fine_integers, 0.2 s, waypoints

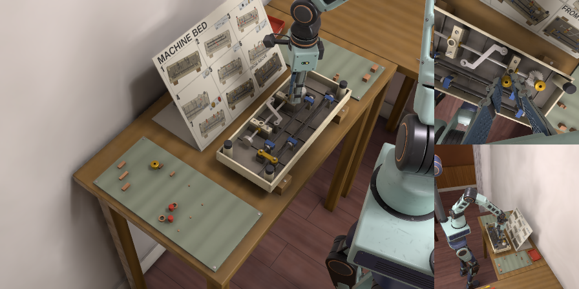R 346 -269 104, 0 0 -100, 46 -89 0, 20. Base. Camera 160 663 1093, 25 -56 -79, -92 -40 -1
34634,-26933,10397,-30520,-7408,32,2009,0,0,0

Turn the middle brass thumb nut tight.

34735,-26915,10597,-31277,-2815,29,26,-16,-20,0
